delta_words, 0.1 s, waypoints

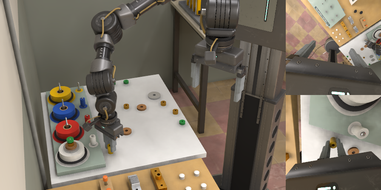R -148 1014 1206, 0 100 0, -72 0 70, 21. L 173 573 903, 0 100 0, -80 0 60, 110. Base. Camera 1041, -1 54 84, 100 3 0

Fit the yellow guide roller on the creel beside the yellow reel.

R left 9 up 55 away 20 tipaway 0 close 7 L right 0 B500500500
